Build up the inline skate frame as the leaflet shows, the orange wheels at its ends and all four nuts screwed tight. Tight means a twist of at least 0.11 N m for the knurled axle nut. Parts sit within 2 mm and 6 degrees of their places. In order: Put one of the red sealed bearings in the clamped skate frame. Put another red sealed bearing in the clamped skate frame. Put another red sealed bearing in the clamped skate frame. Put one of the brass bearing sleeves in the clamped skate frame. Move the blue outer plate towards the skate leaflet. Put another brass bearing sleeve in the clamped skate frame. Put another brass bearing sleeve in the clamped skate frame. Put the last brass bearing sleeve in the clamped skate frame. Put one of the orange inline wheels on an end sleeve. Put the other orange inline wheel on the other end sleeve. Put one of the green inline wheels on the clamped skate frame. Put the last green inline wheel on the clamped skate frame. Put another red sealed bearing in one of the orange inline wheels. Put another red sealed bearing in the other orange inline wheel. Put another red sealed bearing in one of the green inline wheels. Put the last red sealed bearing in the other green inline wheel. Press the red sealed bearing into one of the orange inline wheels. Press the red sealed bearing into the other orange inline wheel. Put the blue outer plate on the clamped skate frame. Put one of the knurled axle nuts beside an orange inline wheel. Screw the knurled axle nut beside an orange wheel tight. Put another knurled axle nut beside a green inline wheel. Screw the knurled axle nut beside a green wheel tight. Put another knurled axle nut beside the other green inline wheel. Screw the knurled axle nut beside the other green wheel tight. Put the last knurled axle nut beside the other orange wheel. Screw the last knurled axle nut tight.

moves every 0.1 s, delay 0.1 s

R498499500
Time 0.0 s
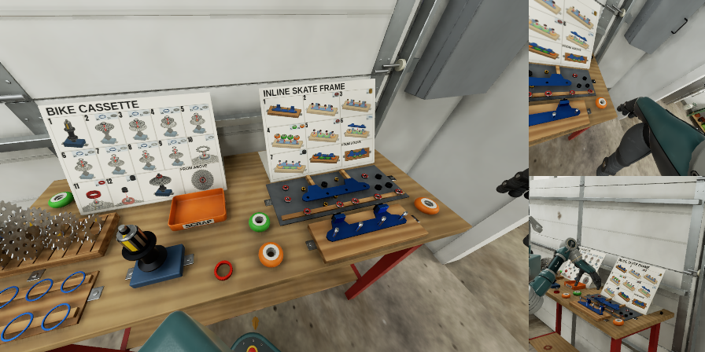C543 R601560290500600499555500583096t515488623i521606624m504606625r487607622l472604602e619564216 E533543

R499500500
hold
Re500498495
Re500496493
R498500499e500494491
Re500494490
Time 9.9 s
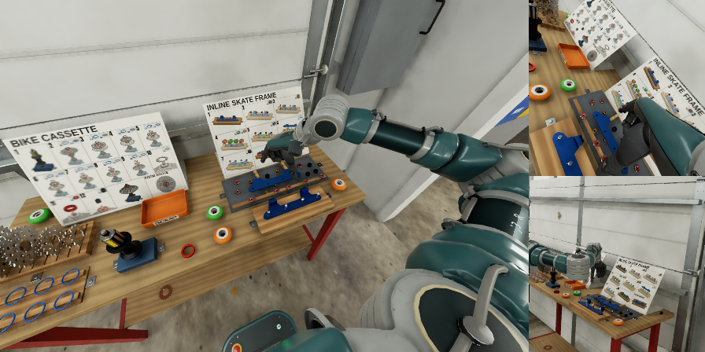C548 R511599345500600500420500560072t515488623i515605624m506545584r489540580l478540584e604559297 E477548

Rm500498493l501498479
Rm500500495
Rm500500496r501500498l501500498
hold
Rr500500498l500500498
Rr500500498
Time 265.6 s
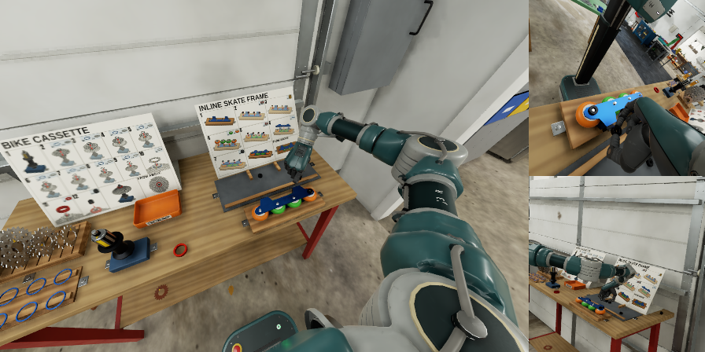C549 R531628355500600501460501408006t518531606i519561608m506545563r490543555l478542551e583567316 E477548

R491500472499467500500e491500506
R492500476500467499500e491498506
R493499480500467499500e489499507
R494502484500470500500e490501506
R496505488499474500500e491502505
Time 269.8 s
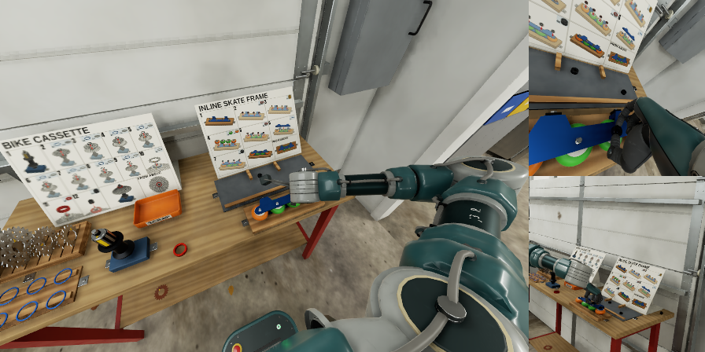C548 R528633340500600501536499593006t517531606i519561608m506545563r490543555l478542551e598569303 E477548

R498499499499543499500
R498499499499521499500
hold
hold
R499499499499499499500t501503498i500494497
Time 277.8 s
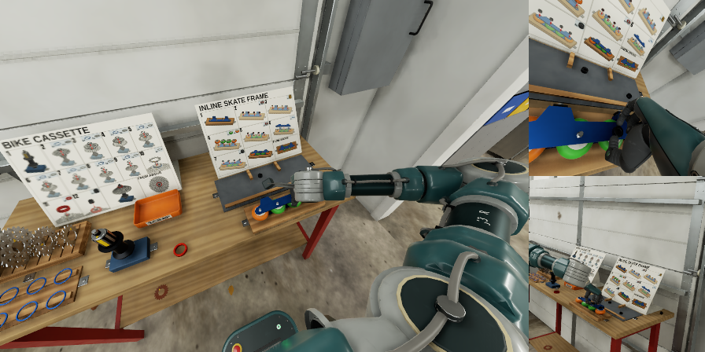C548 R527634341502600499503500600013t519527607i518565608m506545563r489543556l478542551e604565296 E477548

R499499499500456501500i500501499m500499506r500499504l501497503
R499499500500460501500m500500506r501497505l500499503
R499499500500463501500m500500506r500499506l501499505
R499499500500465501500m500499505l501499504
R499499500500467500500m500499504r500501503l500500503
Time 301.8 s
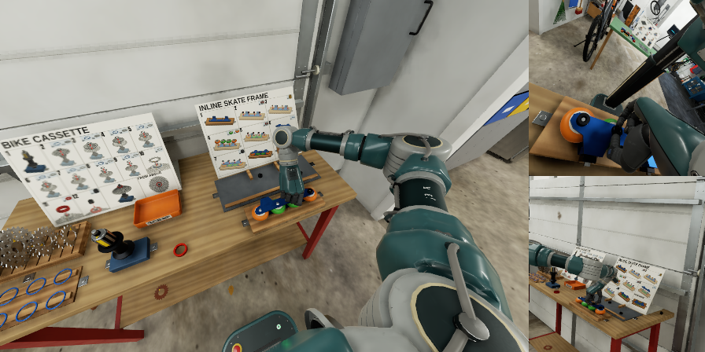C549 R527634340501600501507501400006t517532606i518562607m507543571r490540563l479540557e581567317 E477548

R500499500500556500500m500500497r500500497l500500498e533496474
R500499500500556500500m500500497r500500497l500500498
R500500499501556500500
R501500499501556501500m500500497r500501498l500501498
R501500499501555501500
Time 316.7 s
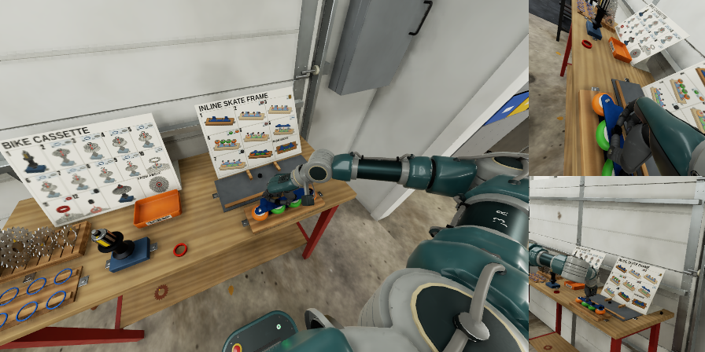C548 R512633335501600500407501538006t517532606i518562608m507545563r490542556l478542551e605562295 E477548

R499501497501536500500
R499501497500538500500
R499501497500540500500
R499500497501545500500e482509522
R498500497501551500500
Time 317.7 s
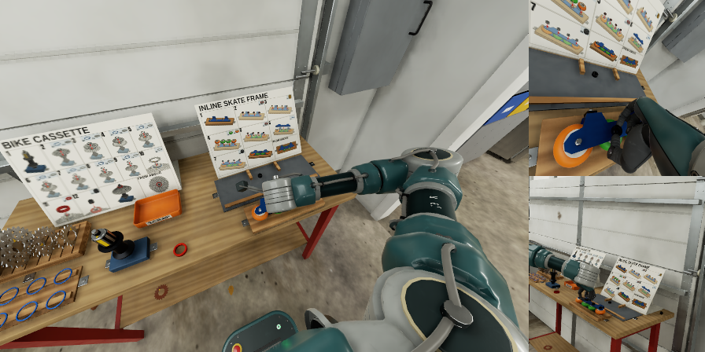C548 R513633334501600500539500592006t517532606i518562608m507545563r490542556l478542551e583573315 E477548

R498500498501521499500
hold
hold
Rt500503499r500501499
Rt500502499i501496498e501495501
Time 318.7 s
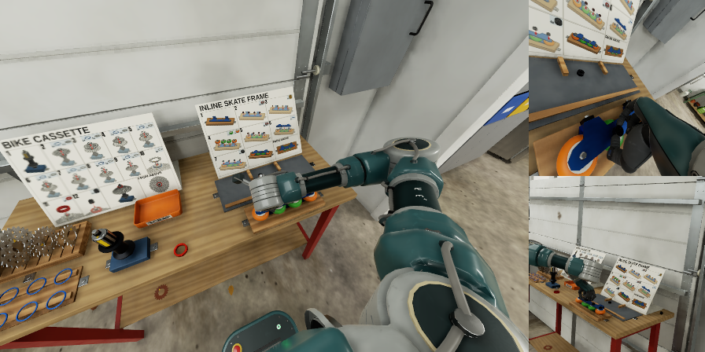C548 R513634334501600500535500593009t517530606i518564608m507545563r490542556l478542551e586568314 E477548

R500499500501443500500i499503500m500500501r500500501l500500501
R499499500501444500500m500499505r500498503l500499504
R499499500500450501500m500498507r500499506l500499503
R499499500499456501500m500499507r500499504l501498505
R499499500500459501500m499500506l500500503
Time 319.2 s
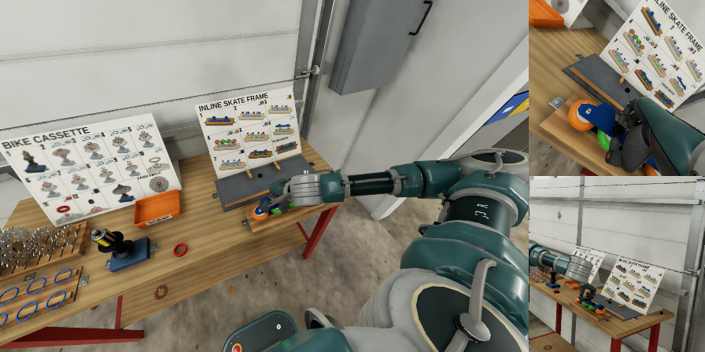C548 R512634334503600500450501586014t517526606i517567608m507543567r490540559l478541554e602562299 E477548

R499498500500463501500r500500502l500500503
R499499500500466501500
R499499500500467501500m500501501r500500502
R499500500500466500500r500500502l501500501
R499499500500465500500m500500501r500500502e492496512
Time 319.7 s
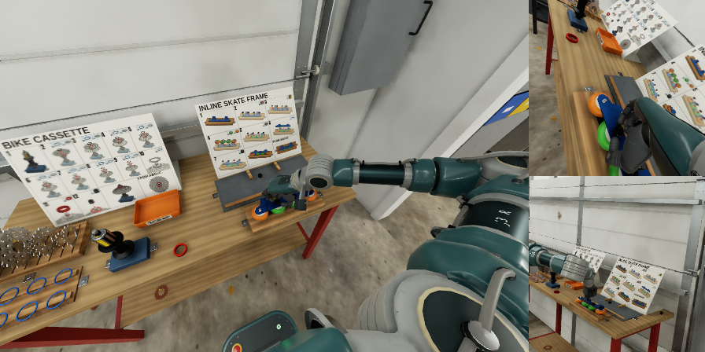C548 R512634334502600501407501537014t517526606i517567608m506543573r490540563l478540558e605560296 E477548

R498499499500464500500r500500502
R498499498500461501500l500499501
R498500497499456500500
R498499498499451500500e472502529
R498499498499446500500
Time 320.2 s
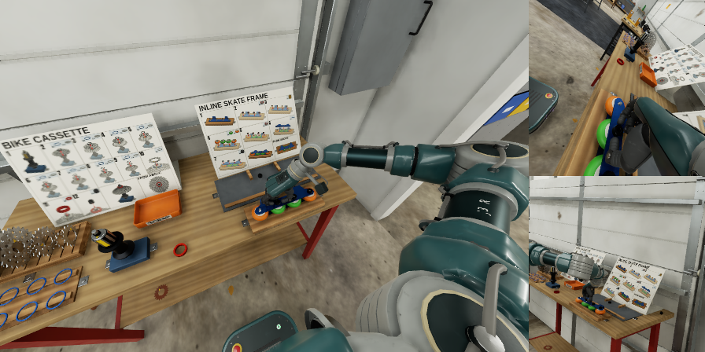C548 R512634334501600501408501461014t517526606i517567608m506543574r490540566l479539559e595560307 E477548

R498499498500444500500
R499500497500443499500e459501530
R499500497500443499500
R499499498500443499500
R500500498500443499500e462499519
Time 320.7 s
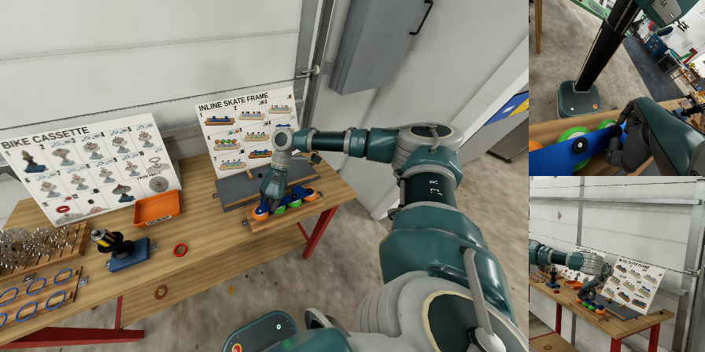C549 R511633334499600500484500401014t517526606i517567608m506543574r490540566l478539559e575561321 E477548

R501500498501443499500
R501500498501452498500e473496511
R500500498500473498500
R500499499500491499500
hold
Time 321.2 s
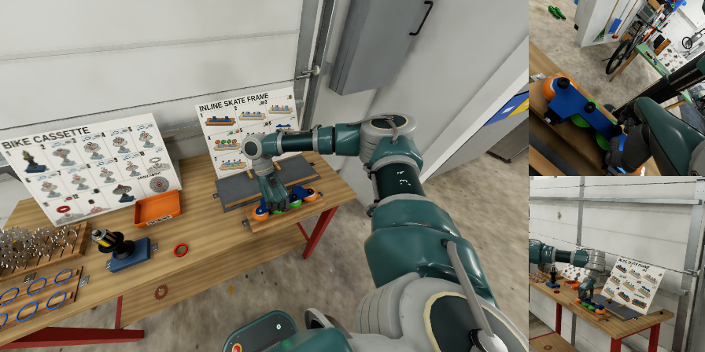C548 R512634333500600499555499417014t517526606i517567608m506543574r490540566l478539559e564560326 E477548

hold
hold
Rt500501501i500498500
R499500499501501500500t501505501i501495500
R499500499501502500500t500505500i501495500
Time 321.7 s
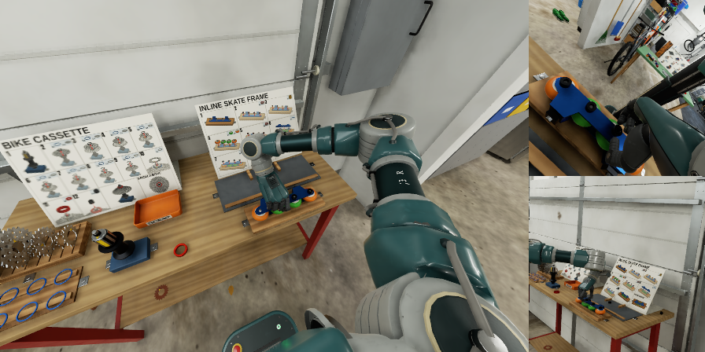C549 R512634333500600499556499417013t517526606i517567608m506543574r490540566l478539559e564560326 E477548

R500500499501503500500i501495500
R500499499500503500500i500499500
R499499499500506500500t500501498i500496497m500500499
R499500499500524500500t501506496i501491495m500500497r500500497l501500497
R499500499500544500500t501510495i502488494e522503491
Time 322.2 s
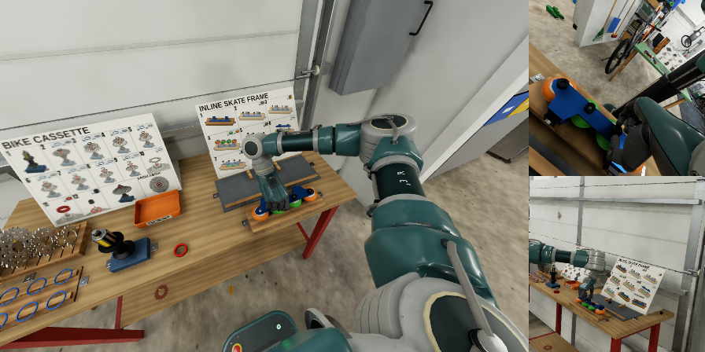C549 R511634333501600500547500412007t517531606i518562608m506543574r490540566l478539559e567561325 E477548

R500499500501554500500t501508497i502491496m500500497r500500497
R500499500501556500500t501509496i502490495m500500497r500500497l501500497e538500481
R500499500501556501500m500500497
R501499500500556501500m500500497r500500497
R501499499500556501500m500500497r500500497l500500498e542497470
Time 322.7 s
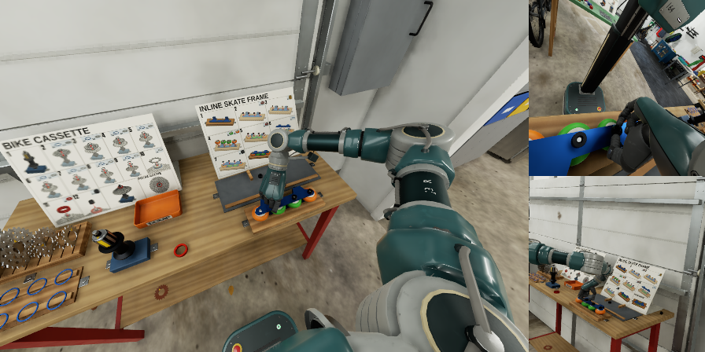C549 R511634334501600501463501407006t517531606i518561607m506543569r490540561l479539555e581562318 E477548

R501499499501556501500
R501499498501555501500m500500497r500501498l500501498
R501500498501552501500
R500500498500546500500
R500500497500539500500t502509495m500501499r499501499l500501499
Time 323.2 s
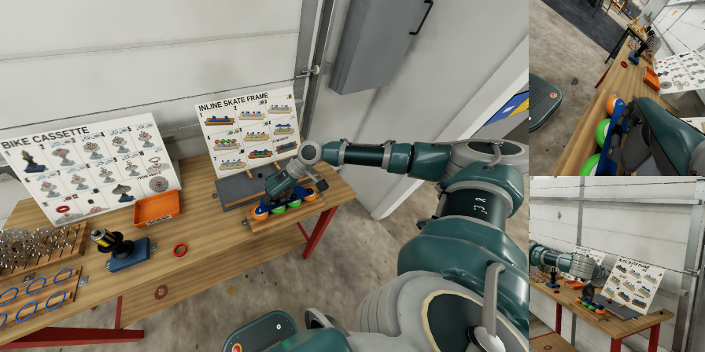C548 R512634335501600501401501488005t517532606i518562608m506543564r491540558l479540552e601560300 E477548

R500500497501535500500
R500500497501534500500
R499500497500533500500m500501499r500502499l500501499
R499499496500533500500
R499500496501534500500
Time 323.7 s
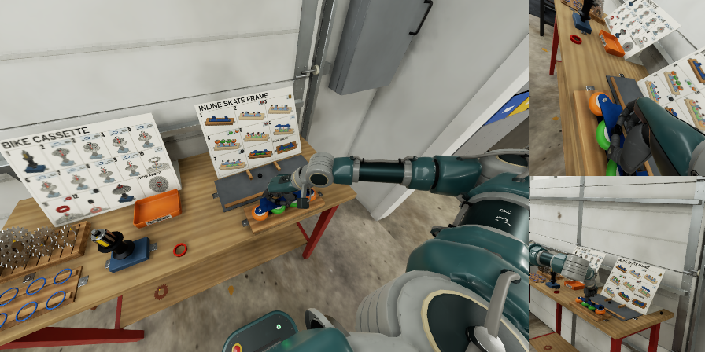C548 R512634335501600500410501543006t518532606i518562608m506545563r490542556l478541551e605560295 E477548

R499500496501537500500
R498499497501540500500e490504514
R498499497501544500500
R498499497501550500500
R498499497501554500500e459512539
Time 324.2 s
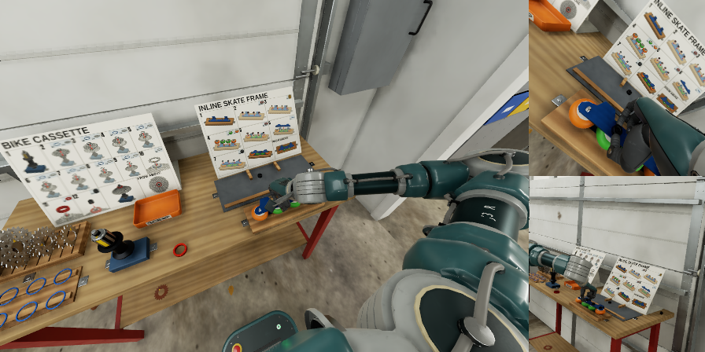C548 R513634334501600500467500594006t518532606i518562608m506545563r490543556l478542551e598564304 E477548

R497499498501556500500
R497499498500556499500
R497499498500556499500e452519529
R497499498500546499500
R498499499501525499500
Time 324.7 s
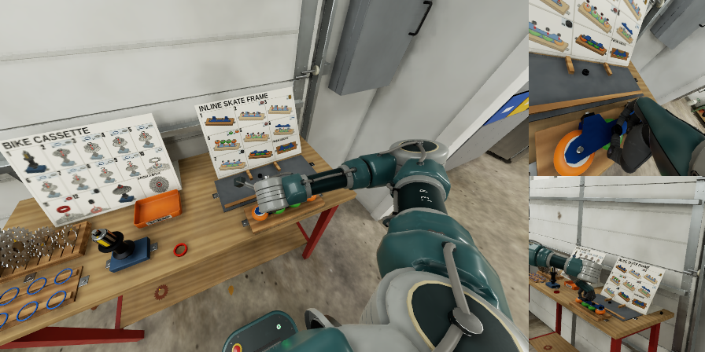C548 R513634334501600500554500584006t517532606i518562608m506545563r490543556l478542551e578571318 E477548

hold
hold
Rt502507497i502491496
R498499500500495500500t500503499i500496499
R498499500500475500500t500499500i500501500
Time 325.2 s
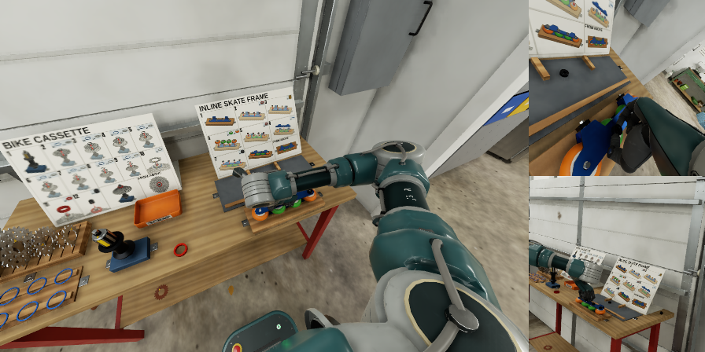C548 R513634333501600501570499571006t518532606i518562608m506545563r490543556l478542551e574573320 E477548

R499499501500455499500e535482483
R500499500500445499500t500498500i500502499
R500499499500444500500t500497500i500502500
R500499499500443500500t499496500i499504500
R500499500500444500500
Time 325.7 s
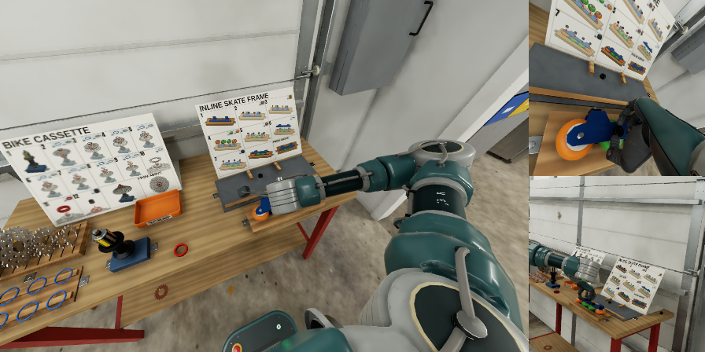C548 R513634334502600500506500600010t518529606i518564608m506545563r490543556l478542551e591566311 E477548

R499499500500449500500m500499505r500498504l500498504
R499499500500455501500m500499506r500499504l500499503e521487476
R498499499500459501500m500500506r500498507l501498505
R499499500500463501500m500500506l500499503
R499499499500466501500m500499505r500499505
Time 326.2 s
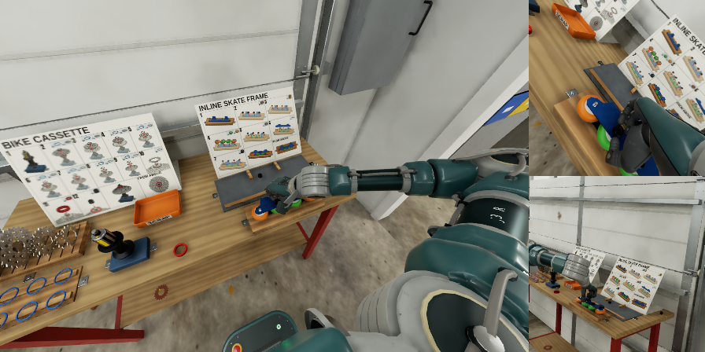C548 R512634334502600501422501563014t517526606i517567608m506544569r490541562l479540555e605559296 E477548

R499499500500467501500m500499504r500500502l500500502
R499499499500466500500m500500502r500500502
R498500499500466500500l501500502
R498500499500466500500
R498500498500461500500l500500502e484498520
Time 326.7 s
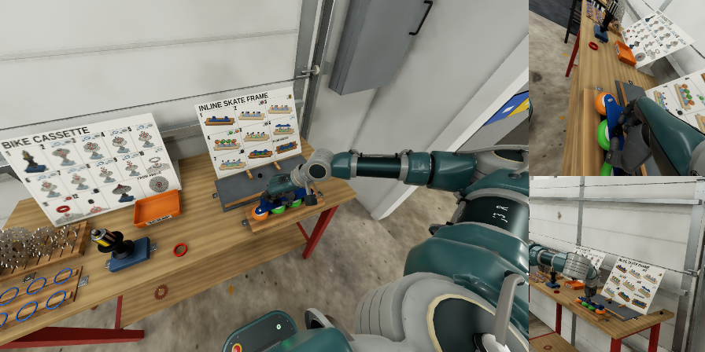C548 R512634335501600501400501507014t517526606i517568608m506543574r490540566l479539558e602559299 E477548

R498499498499453500500l500500501
R498498498499447500500
R498499498499444500500e465502532
R498500497500443500500
R498499497500443499500e458500530
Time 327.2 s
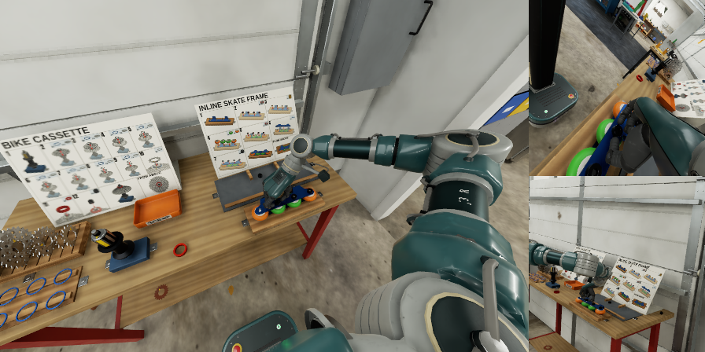C549 R511634334500600501431500427014t517526606i517568608m506543574r490540566l479539559e586559314 E477548

R500500497500443499500
R500499498500443499500e458499523
R500500498500443498500
R500500498501443498500e464494516
R501500498501453499500
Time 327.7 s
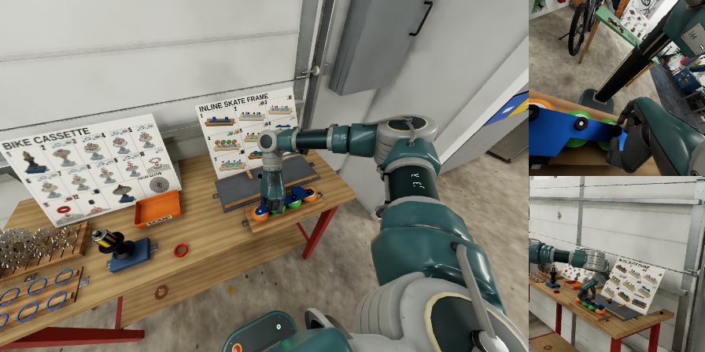C549 R511634333499600500517500401014t517526606i517568608m506543574r490540566l479539559e570560324 E477548

R501499498501475499500
hold
R500500499500499499500
hold
hold
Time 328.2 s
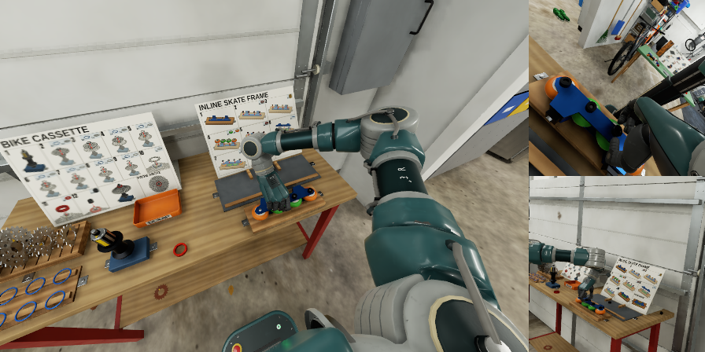C549 R512633333500600500556500417014t517526606i517568608m506543574r490540566l479539559e563557326 E477548

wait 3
R500499499
hold
hold
R500500499
Rt500502500i500498500
R500500499500501500500t501505500i501495500
R499499499501502500500
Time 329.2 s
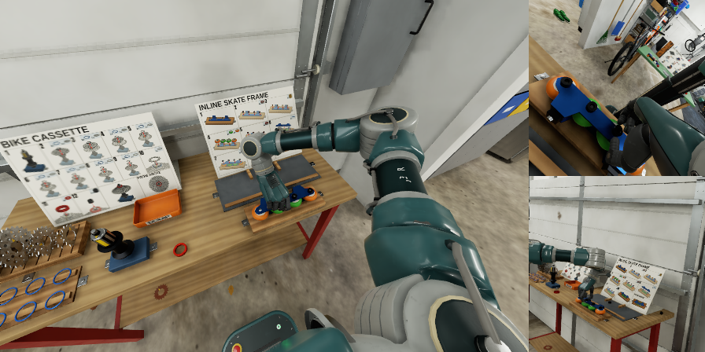C549 R512633333500600500556500417011t517528606i517566608m506543574r490540566l479539559e564557326 E477548

R499499499501502500500i501495500
R499499499500502500500t500499500i500495500
R500500499500503500500t500500499i500496498r500500499
R500500499500505500500t500506497i501493496m500500497r500500497l500500498
R499500499500522500500t501511495i502489493l501500497
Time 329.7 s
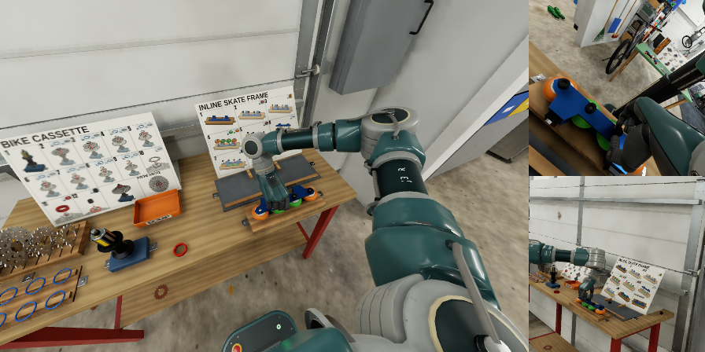C548 R512633333500600500551500414007t517530606i518561608m506543573r490540565l479539559e564557326 E477548

R498499500500542500500t501508496i502492495m500500497r500500497e523502491
R499499500501553500500t501510496i502489495m500500497r500500497l501501498
R499499500501556500500t501511495i502488494m500500497r500500497l501500498e537502482
R500499500500556501500i502487494m500500497r500500497l500500498
R500500500500556501500t501511495m500500497r500500497l500500498e542499474
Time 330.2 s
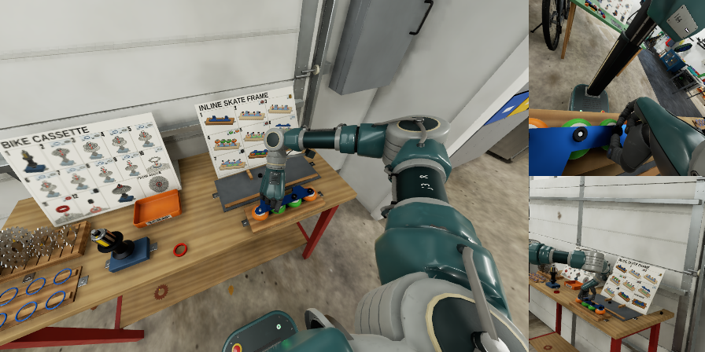C549 R511634334501600500465501406006t518532606i518562608m506544568r490540560l479540555e580559319 E477548

R500500500501556501500m500500497l500500498
R500500500501556500500
R500500500501554500500m500500497r500501498l500501498
R501500500501552501500e531495470
R501500499501546501500
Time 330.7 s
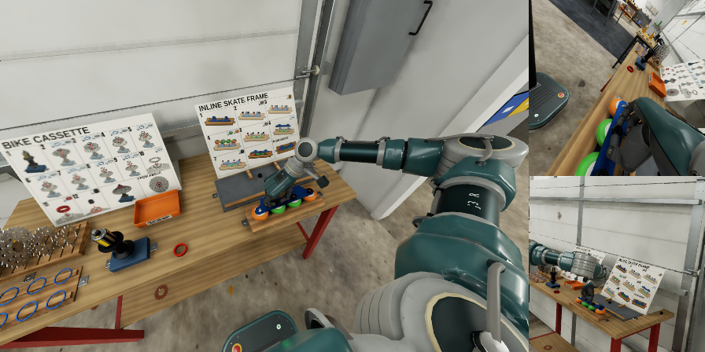C548 R511634335501600501405501469006t518532606i518562608m506544564r491540557l479540552e596559307 E477548

R501500499500539500500m500501499r499501499l500501499
R500500499500534500500
R500500499501533500500
R500500498500533500500r500502500
R500500498500532500500
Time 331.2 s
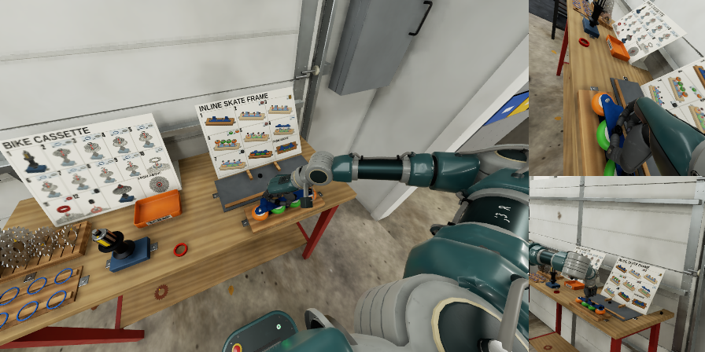C548 R512634335501600501407500536006t518532606i518562608m506545563r490541556l478542551e604558297 E477548

R500500498500532500500
R500500498500535500500
R500500498500539500500
R500500498501543500500
R500500498501549500500
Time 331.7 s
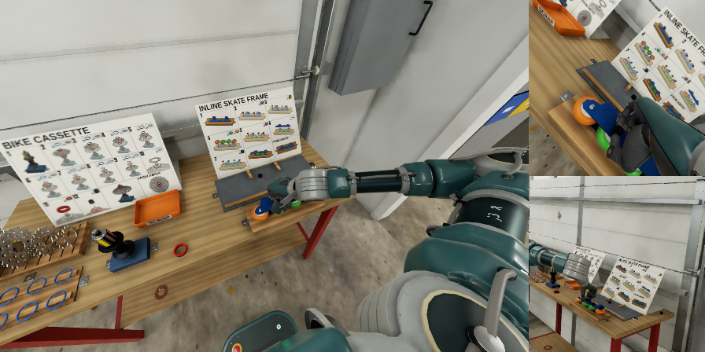C548 R512634334501600501453500588006t518532606i518562608m506545563r490543556l478542551e602561300 E477548

R500500498500554500500e463509538
R499500498500556500500
R499500498500556499500
R499500498500557499500e452515532
R499500498500552499500
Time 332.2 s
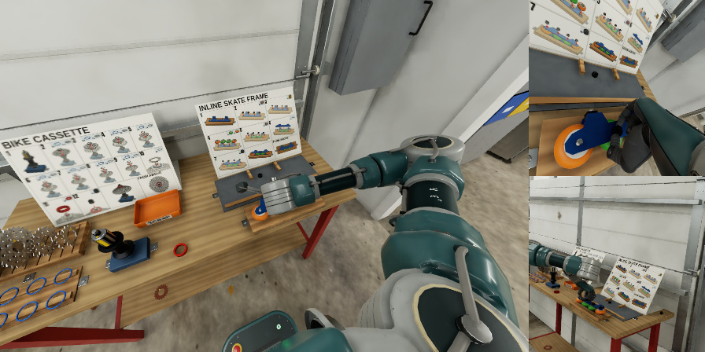C548 R513634334500600501539499592006t518532606i518562608m506545563r490543556l478542551e584566315 E477548

R499499498500532499500
hold
R500499499
hold
Rt500508497i502490495
Rt500502499i501497499
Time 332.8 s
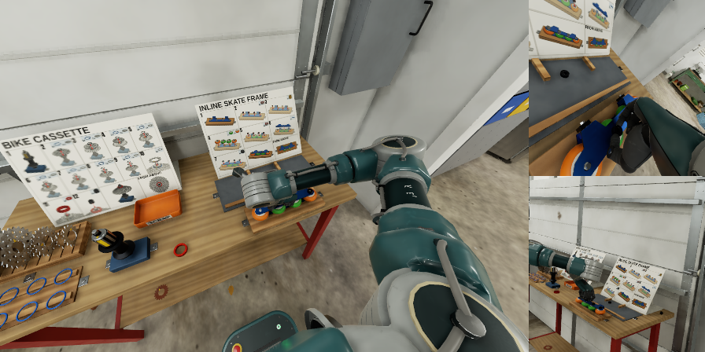C548 R513634334501600501571498571006t518532606i518561608m506545563r490543556l478542551e573570321 E477548

R500500499499494500500t500499500i500501500
R500500500499474500500t500498500i500502500
R500500500500454500500t500498500i499502500e537483481
R501500499500445500500t500497500i500502499
R500499499500443500500t499495501i499505499m500499502r500499502l500499501
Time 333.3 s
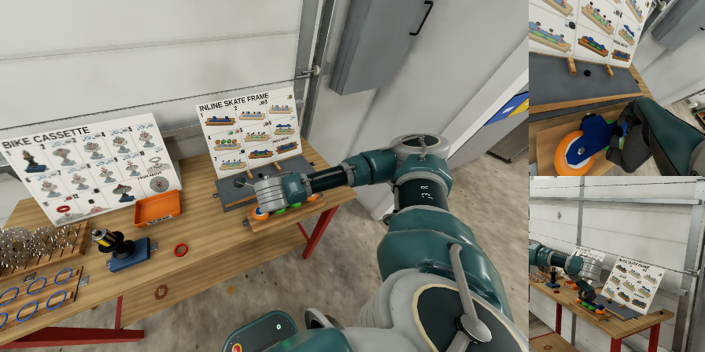C548 R513634334501600500534499594010t518529607i517564609m506545563r490543556l478542551e581567318 E477548

R500499499500442500500t499496500i500504499m500499506r500498503l500499504
R499499499500444500500t500499500i500502500m500498507r500499503l500499503
R499499499501450500500m500499507r500499506l501499505e531487467
R499500499500455501500m500500505r500499505l500500503
R498499499500459501500m500501504r500499505l500500503
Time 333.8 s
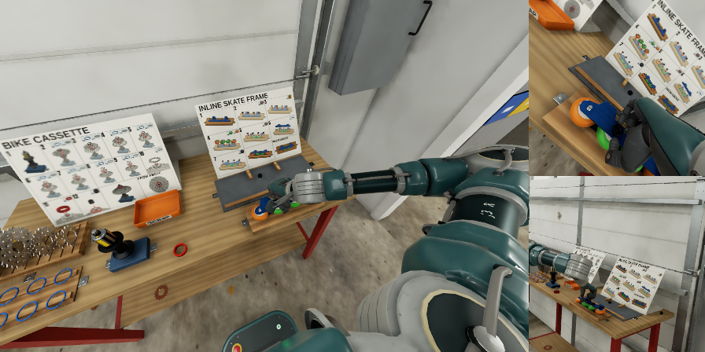C548 R512634334502600501442501582014t517526607i517568608m506542571r490541562l478540556e602560300 E477548

R498499500500463501500r500500502
R499499500500466501500r500500502
R499499500500468501500l501500501
R499499499500468500500
R498499499500467500500
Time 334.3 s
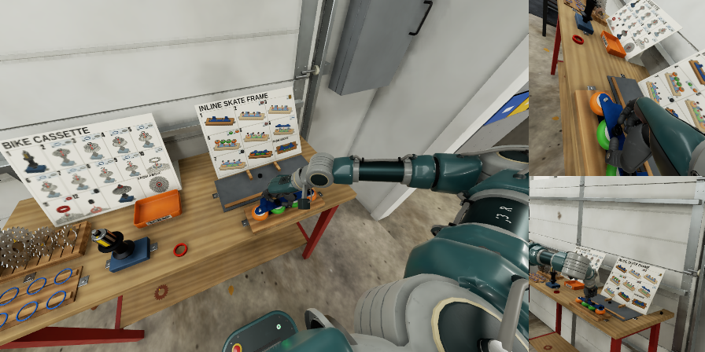C548 R512634335501600501403501525014t518526607i517567608m506543574r490540566l479540559e604558297 E477548

R498500498499466500500l500499501
R498500498499462500500
R498499498500454500500
R497499498500446500500
R497499497500443500500
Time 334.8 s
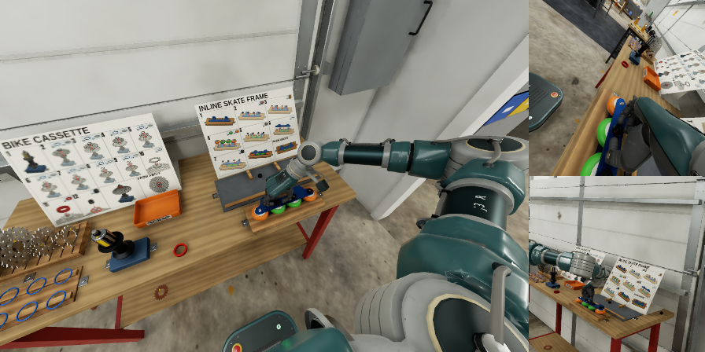C548 R512634335501600501408501461014t518526607i517567608m506543574r490540566l479539559e598558304 E477548

R498499497499443500500
R499500497499443499500
R500500498500443499500e459501526
R500500498500443499500
R500499498501443499500e460493520
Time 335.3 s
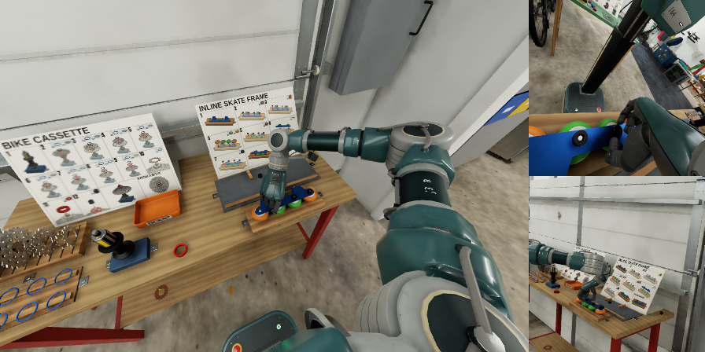C549 R511634334499600500486500401014t518526607i517567608m506543574r490540566l479539559e578561319 E477548

R500500497501443498500
R501499498501453498500e473492511
R501500499500475498500
hold
hold
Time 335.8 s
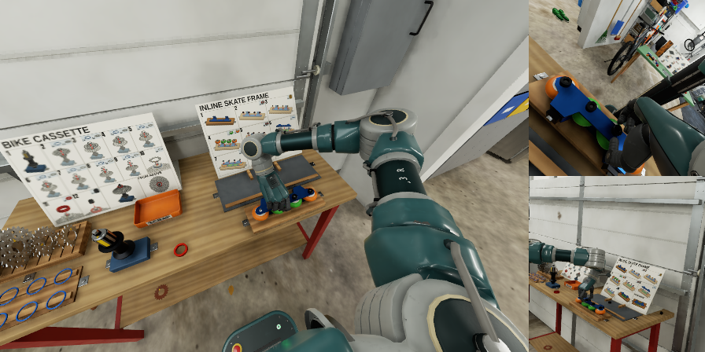C549 R512634333500600500556499417014t518526607i517567608m506543574r490540566l479539559e564558326 E477548

R500500498501500500500
hold
hold
R499499499500501500500t500505500i500495500
R499499499500502500500
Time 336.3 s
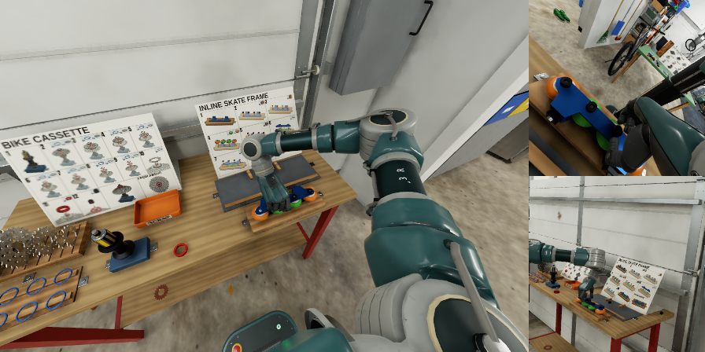C549 R512634333500600500555500417013t518527607i517566608m506543574r490540566l479539559e564558326 E477548

R499500499500502500500i501495500
R500500499500502500500i501495500
R500500499500502500500t500497499i500499499
R499500499500506500500t500502497i500495497m500500499r500500498l500500499
R499500500501524500500t501508496i502492495m500500497r500500497l501500497
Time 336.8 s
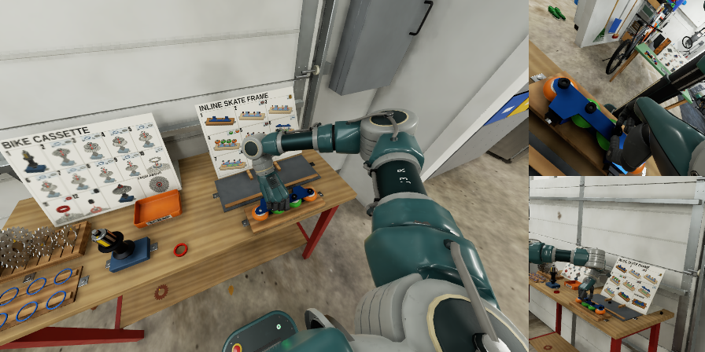C548 R512634333500600500552500415009t517529606i518562608m506543574r490540566l479539559e564558326 E477548

R499499500501544500500t501511495i502489494r500500497e523504491
R500499500500554501500t501509497m500500497r500500497l501501497
R500499500500556501500t501511496i502487494m500500497r500500497e537501482
R500499500500557500500m500500497r500500497l500500498
R500500500500557500500m500500497r500500497l500500498
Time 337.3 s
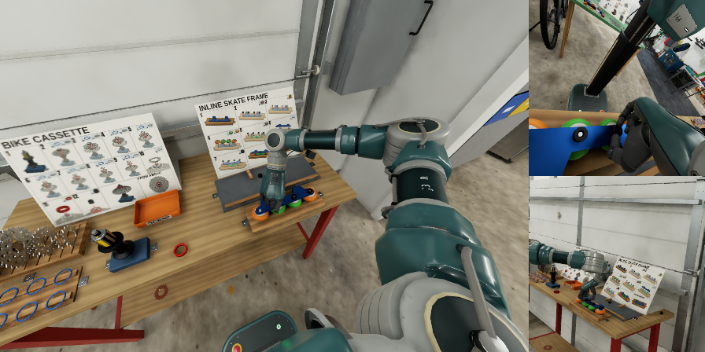C549 R511634334501600500464501407006t517532606i518562608m506543569r490540561l479540555e580559318 E477548

R500500500501557501500m500500497l500500498e542499470
R500500500501556501500m500500497r500501497l500501498
R501500500501555501500
R501500499500552501500m500501498l500501498
R501500499500546500500m500501498r499501499
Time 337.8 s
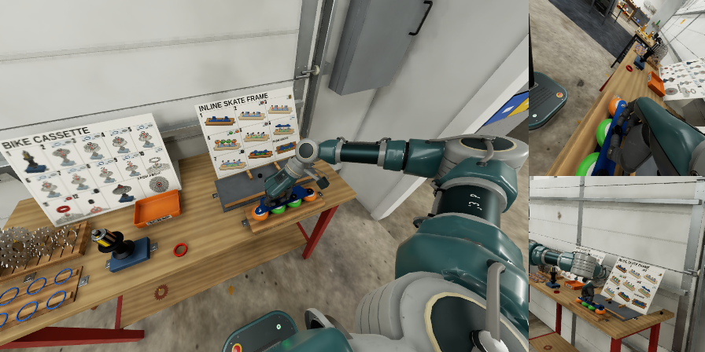C548 R512634335501600501402501479006t517532606i518561608m506544565r490541557l479541552e599559303 E477548

R501500499500539500500
R500500499501534500500
R500500498501532500500m500501499r500501499l500501500
R500500498500532500500
R500500498500533500500
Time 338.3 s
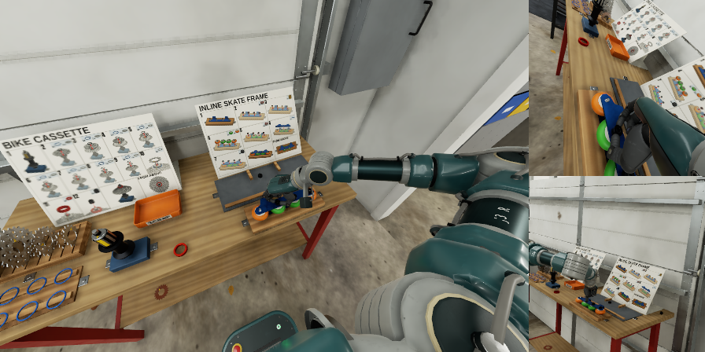C548 R512634335501600501407501536006t517532606i518562608m506545563r490542556l478542551e604559297 E477548

R500500498500533500500
R500500498500536500500
R500500498501539500500e491503512
R500500498501543500500
R499500498500549500500
